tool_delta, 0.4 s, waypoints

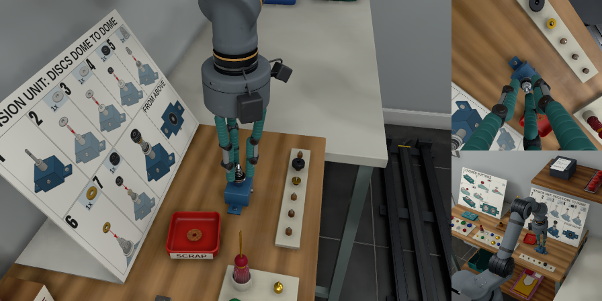R 3 459 509, 0 100 0, 97 0 -23, 25. Camera 529, -3 63 77, 100 4 0

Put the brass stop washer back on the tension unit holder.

R501501476
